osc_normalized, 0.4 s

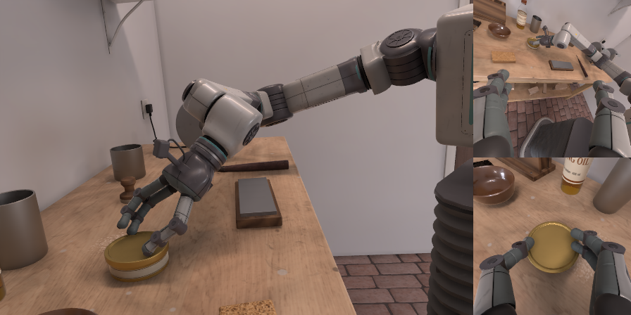R 726 -365 934, 77 -13 -62, -7 -99 13, 57, tips 0 -37 145, 12 37 147, -12 38 147. L 454 57 1190, 25 -86 -45, -80 -45 40, 126, tips 0 75 145, 12 -74 147, -12 -74 147. Camera 921 101 1168, -63 -73 -25, -74 66 -7

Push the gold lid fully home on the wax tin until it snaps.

[-0.003, 0.003, -0.060, 0.000, 0.000, 0.000, 0.08, 0.000, 0.000, 0.000, 0.000, 0.000, 0.000, 0.000, -0.006, -0.003, 0.000, 0.004, 0.000, 0.000, 0.000, 0.000, -1.00, 0.000, 0.000, 0.000, 0.000, 0.000, 0.000, 0.000, 0.000, 0.000]
